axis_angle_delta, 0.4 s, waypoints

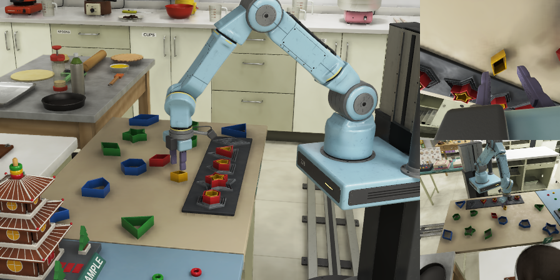R 579 -21 855, 0 0 -100, 28 -96 0, 44. Base. Camera 919 1495 1527, -25 -90 -36, -96 27 0

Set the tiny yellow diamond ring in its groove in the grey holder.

position: 0.0 -0.2 -3.1; gripper: 3.5
base: 0.0 0.0 0.0
